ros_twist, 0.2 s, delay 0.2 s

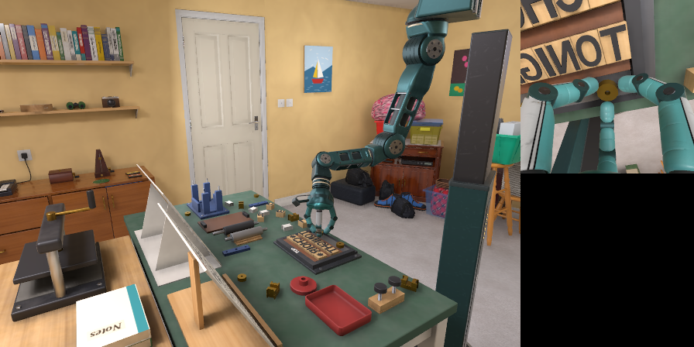R 274 356 33, 0 0 -100, 42 -91 0, 29, tips 0 -21 151, 21 12 151, -21 12 152. Base. Camera -231 1276 526, 62 -74 -26, -77 -64 -3

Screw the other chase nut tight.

twist: {linear: {x: -0.001, y: 0.001, z: 0.016}, angular: {x: 0.00, y: 0.00, z: 0.00}}
gripper: {position: 0.039}
thumb: {thumb_x: 0.000, thumb_y: -0.004, thumb_z: 0.006}
index: {index_x: 0.000, index_y: 0.000, index_z: 0.000}
middle: {middle_x: 0.000, middle_y: 0.000, middle_z: 0.000}
cmd_vel: {linear: {x: 0.000, y: 0.000}, angular: {z: 0.00}}
